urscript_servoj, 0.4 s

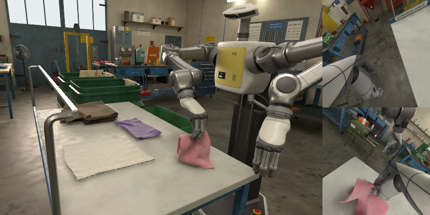R joints 93 3 -86 75 101 -40 -15, 524 318 917, 0 0 -100, -16 99 0, 0, tips 18 48 133, 20 64 136, 5 61 136, -11 55 131. L joints 39 108 -72 121 55 -44 83, 474 590 921, -14 -10 -98, -81 -55 18, 31, tips 15 -27 134, 25 -74 136, 7 -75 136, -11 -75 132. Torso joints 720. Base. Camera 977 976 1236, -40 -88 -26, -92 40 4
servoj([1.6158, 0.0461, -1.5043, 1.3028, 1.7585, -0.7047, -0.2607]) # right
rq_move(255) # right
set_thumb([0.018, 0.048, 0.133]) # right
set_index([0.020, 0.064, 0.136]) # right
set_middle([0.005, 0.061, 0.136]) # right
set_ring([-0.011, 0.055, 0.131]) # right
servoj([0.6857, 1.8835, -1.2627, 2.1161, 0.9580, -0.7688, 1.4531]) # left
rq_move(178) # left
set_thumb([0.015, -0.027, 0.134]) # left
set_index([0.025, -0.074, 0.136]) # left
set_middle([0.007, -0.075, 0.136]) # left
set_ring([-0.011, -0.075, 0.132]) # left
set_torso([0.720])
set_base([0.000, 0.000, 0.0000])

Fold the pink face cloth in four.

servoj([1.6080, 0.0156, -1.5233, 1.2647, 1.7689, -0.6871, -0.2790]) # right
set_thumb([0.022, 0.080, 0.115]) # right
set_index([0.021, 0.040, 0.125]) # right
set_middle([0.005, 0.049, 0.129]) # right
rq_move(179) # left
set_middle([0.007, -0.074, 0.136]) # left
set_base([0.000, 0.000, -0.0001])
